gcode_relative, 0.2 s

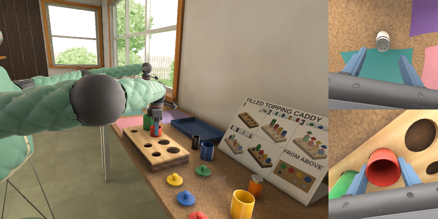R 765 91 857, 0 0 -100, 0 -100 0, 57. L 738 698 909, 0 0 -100, 0 -100 0, 65. Base. Camera 676 -787 1235, 14 95 -29, 99 -13 5

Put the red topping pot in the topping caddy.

T1 G91 G1 X0.0 Y0.0 Z0.0 A0.0 B0.0 C0.0 S72.4
